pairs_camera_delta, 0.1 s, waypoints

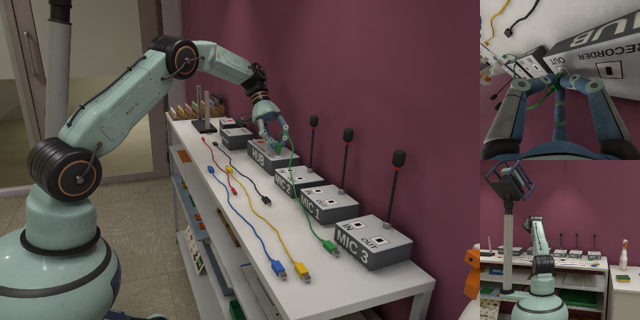R 116 -49 1087, 30 92 -25, 68 -2 73, 11, tips 0 -15 146, 7 5 143, -15 9 146. Base. Camera 424, 0 -94 -35

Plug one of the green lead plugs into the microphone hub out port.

position x=+0 y=+6 z=+2 rotation rx=+0.6 ry=+0.0 rz=+0.0 grip=-11 thumb thumb_x=+0 thumb_y=+8 thumb_z=-4 index index_x=-4 index_y=-2 index_z=-3 middle middle_x=+10 middle_y=-9 middle_z=-6 | base forward=+0 left=+0 turn_left=+0.0
